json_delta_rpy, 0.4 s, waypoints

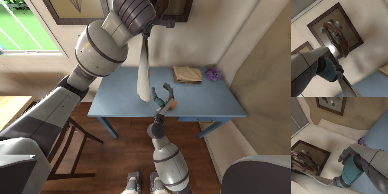R 512 -88 1104, 90 35 25, 36 -93 0, 62, tips 21 17 153, 30 99 155, 6 99 155. L 634 -5 1360, 54 -3 -84, -84 4 -54, 0, tips 19 -48 154, 31 -58 153, 5 -63 155. Base. Head 0 52. Camera 99 0 1543, 61 0 -79, 0 -100 0

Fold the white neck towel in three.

{"right": {"position": {"x": -0.1, "y": 0.0, "z": 0.0}, "thumb": {"thumb_x": 0.1, "thumb_y": 0.1, "thumb_z": 0.0}, "index": {"index_x": 0.0, "index_y": -0.1, "index_z": 0.0}, "middle": {"middle_x": 0.8, "middle_y": 0.0, "middle_z": 0.0}}, "left": {"position": {"x": -0.1, "y": 0.0, "z": 0.2}, "thumb": {"thumb_x": 3.7, "thumb_y": -17.9, "thumb_z": -6.0}, "index": {"index_x": -1.2, "index_y": 8.2, "index_z": -3.1}, "middle": {"middle_x": 1.1, "middle_y": 7.0, "middle_z": -3.8}}, "head": {"pan": 0.1, "tilt": 0.0}}
